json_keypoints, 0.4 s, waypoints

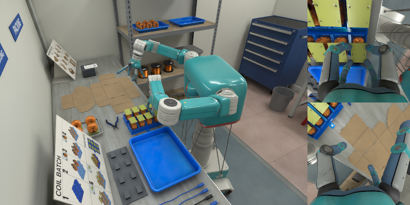R 501 -195 1007, 36 10 -93, 27 -96 0, 75, tips 0 -44 123, 96 0 108, 0 44 123, -96 0 108. L 375 58 884, -1 1 -100, -47 -88 0, 47, tips 0 29 123, 30 0 123, 0 -31 123, -29 0 123. Base. Camera 510 957 1604, -11 -81 -58, -99 15 -2
{"right": {"points": [457.7, -206.5, 1118.5, 488.5, -148.8, 1007.2, 514.3, -240.6, 1007.6], "thumb": [0.0, -44.3, 123.1], "index": [96.4, 0.0, 108.3], "middle": [0.0, 44.5, 123.1], "ring": [-96.2, 0.0, 108.4]}, "left": {"points": [376.4, 56.6, 1003.7, 359.6, 28.1, 883.6, 391.1, 86.9, 883.8], "thumb": [0.0, 28.8, 123.2], "index": [30.3, 0.0, 123.4], "middle": [0.0, -31.3, 123.0], "ring": [-29.5, 0.0, 123.2]}, "base": [0.0, 0.0, 0.000]}

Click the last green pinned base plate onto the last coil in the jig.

{"right": {"points": [458.2, -206.5, 1118.4, 488.8, -148.7, 1007.0, 514.7, -240.9, 1007.4], "thumb": [0.0, -44.5, 123.1], "index": [96.3, 0.0, 108.4], "middle": [0.0, 44.4, 123.2], "ring": [-95.8, 0.0, 107.7]}, "left": {"points": [377.9, 56.7, 999.2, 364.7, 34.5, 879.2, 389.2, 80.5, 879.3], "thumb": [0.0, 19.9, 120.3], "index": [16.6, 0.0, 118.7], "middle": [0.0, -17.9, 118.8], "ring": [-15.9, 0.0, 118.7]}, "base": [0.1, 0.0, 0.000]}
